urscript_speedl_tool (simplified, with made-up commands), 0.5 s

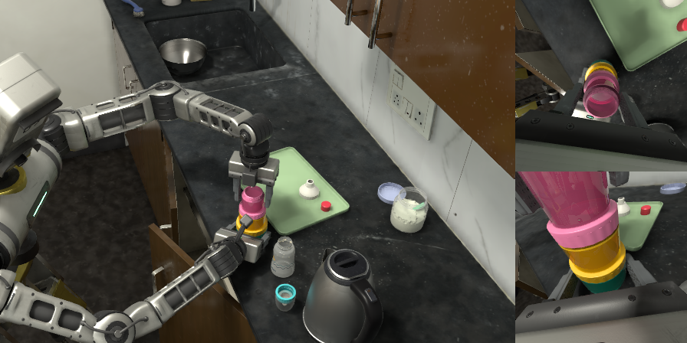R 28 1182 1159, 33 39 86, 93 0 -36, 78. L 29 1073 1164, 0 100 0, 96 0 -27, 66. Base. Camera 1207, 2 65 76, 100 -4 0

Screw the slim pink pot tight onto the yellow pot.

right: speedl(in_tool([0.000, 0.000, 0.000, 0.00, 0.00, 0.00]), a=5)
right: rq_move(95)
left: speedl(in_tool([0.000, 0.001, 0.000, 0.00, 0.00, 0.06]), a=5)
left: rq_move(140)
set_base([0.000, 0.000, 0.000])
